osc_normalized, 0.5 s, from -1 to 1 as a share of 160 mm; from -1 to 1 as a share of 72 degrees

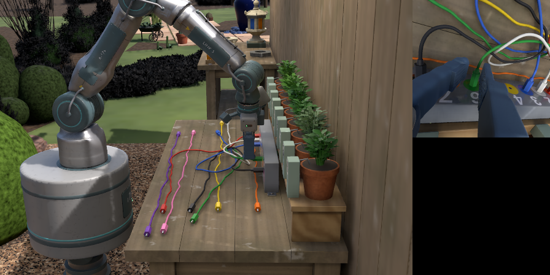R 557 -84 64, 2 22 -97, 7 97 22, 22. Base. Camera 425 -1588 610, 0 95 -31, 100 -1 -3

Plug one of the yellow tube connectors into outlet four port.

[-0.406, -0.453, 0.253, -0.002, 0.001, -0.279, 0.51, 0.000, 0.000, 0.000]
